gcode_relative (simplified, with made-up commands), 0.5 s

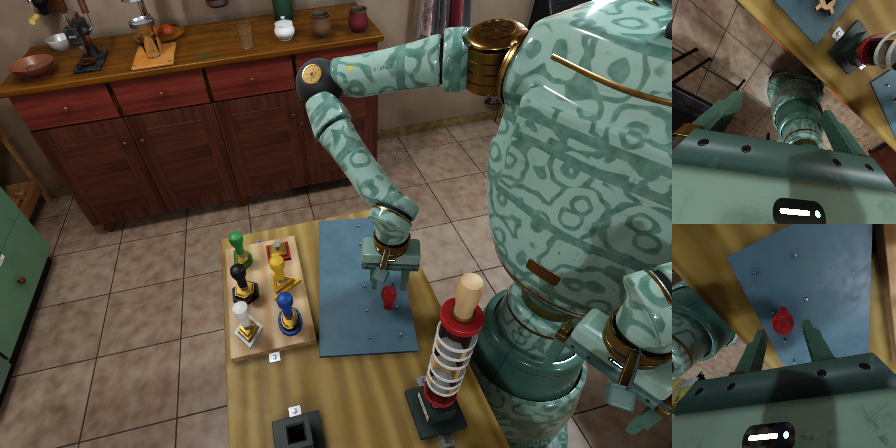R 296 -226 96, 0 -1 -100, 71 -70 1, 50. L 282 157 220, 4 0 -100, 0 -100 0, 110. Base. Camera 687 140 810, -42 -58 -70, -78 63 -6

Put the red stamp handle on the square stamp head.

T1 G91 G1 X-0.9 Y0.7 Z-9.1
